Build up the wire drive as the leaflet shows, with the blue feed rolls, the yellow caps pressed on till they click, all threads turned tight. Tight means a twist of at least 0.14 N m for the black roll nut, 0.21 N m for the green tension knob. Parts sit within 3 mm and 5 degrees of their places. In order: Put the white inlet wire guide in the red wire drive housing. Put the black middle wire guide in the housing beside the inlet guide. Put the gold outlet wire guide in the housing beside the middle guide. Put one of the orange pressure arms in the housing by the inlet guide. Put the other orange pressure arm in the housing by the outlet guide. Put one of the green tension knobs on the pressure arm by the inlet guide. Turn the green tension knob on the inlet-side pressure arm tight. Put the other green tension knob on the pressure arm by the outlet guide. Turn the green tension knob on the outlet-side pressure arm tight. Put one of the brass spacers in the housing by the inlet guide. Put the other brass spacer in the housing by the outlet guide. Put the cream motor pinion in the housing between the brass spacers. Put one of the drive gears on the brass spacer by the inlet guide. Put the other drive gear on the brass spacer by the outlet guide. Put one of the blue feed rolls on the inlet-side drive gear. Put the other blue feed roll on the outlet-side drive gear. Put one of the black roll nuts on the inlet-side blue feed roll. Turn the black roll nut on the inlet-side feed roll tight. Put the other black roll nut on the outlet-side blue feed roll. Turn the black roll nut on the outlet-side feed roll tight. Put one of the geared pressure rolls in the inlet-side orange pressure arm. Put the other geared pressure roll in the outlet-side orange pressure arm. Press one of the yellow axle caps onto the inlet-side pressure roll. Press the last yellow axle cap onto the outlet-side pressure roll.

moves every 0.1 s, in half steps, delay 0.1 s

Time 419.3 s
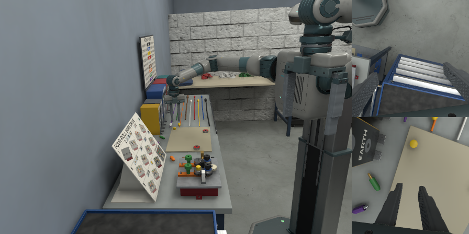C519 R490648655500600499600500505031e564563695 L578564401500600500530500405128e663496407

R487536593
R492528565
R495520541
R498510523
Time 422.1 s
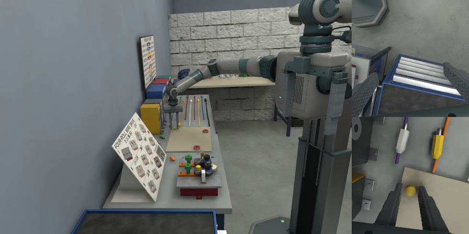C519 R488670671500600500600500502031e563569694 L578564401500600500530500405128e663496407

hold
hold
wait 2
R503476500
R503450500
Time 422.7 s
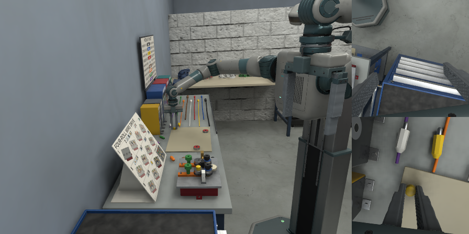C519 R488670671500600500600500502019e563569694 L578564401500600500530500405128e663496407

R502412499e513468512
R505388490
R511384457500496500500
R519400418500492497500
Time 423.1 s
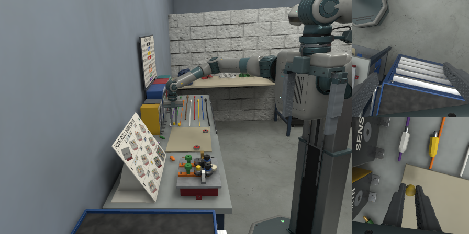C519 R488655670499600500600501502019e567564697 L578564401500600500530500405128e663497407

R525432379500482497500
R528458358500476497500
R529476346500470500500
R531482345500468500500
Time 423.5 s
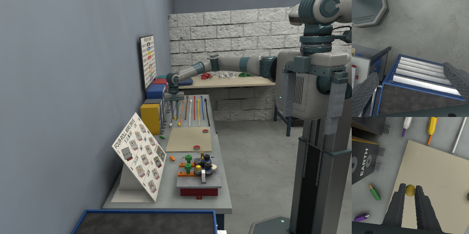C519 R492644650500600500599500512019e562562694 L578564401500600500530500405128e663496407

R534484345499468498500e439494450
R534484345499468498500e435494442
R532484344499468498500e427492430
R532486344499468498500e425494425
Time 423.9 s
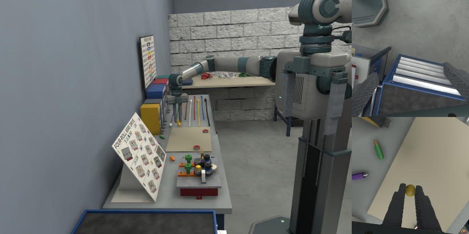C519 R497641624500600501595500531019e552561685 L578563401500600500530500405128e663496407

R532484344497468500500
R531484345498468501500
R531482345498468501500
R532484346500468500500
